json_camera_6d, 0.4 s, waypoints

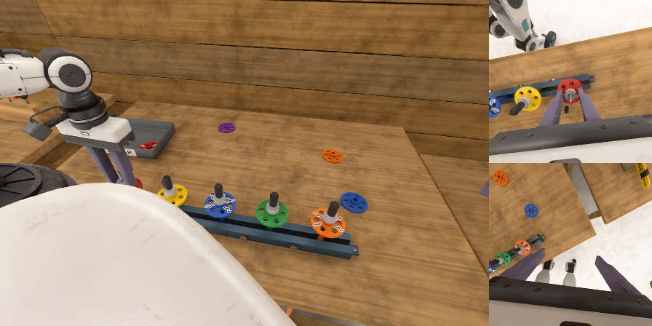R 373 66 258, 0 74 67, 66 50 -56, 128. L -292 42 539, 0 74 67, -97 -16 17, 37. Base. Head 49 42. Camera 514, 0 -74 -67
{"right": {"position": [0.373, 0.066, 0.258], "rotation": [0.754, -0.440, 0.487, 0.657, 0.505, -0.561], "gripper": 0.128}, "left": {"position": [-0.292, 0.042, 0.539], "rotation": [-0.239, 0.648, -0.723, -0.971, -0.163, 0.175], "gripper": 0.037}, "base": [0.000, 0.000, 0.000], "head": [0.854, 0.733]}

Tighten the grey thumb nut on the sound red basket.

{"right": {"position": [0.373, 0.066, 0.259], "rotation": [0.754, -0.440, 0.487, 0.657, 0.505, -0.560], "gripper": 0.128}, "left": {"position": [-0.292, 0.042, 0.539], "rotation": [0.654, 0.504, -0.564, -0.757, 0.439, -0.485], "gripper": 0.037}, "base": [0.000, 0.000, 0.000], "head": [0.854, 0.733]}
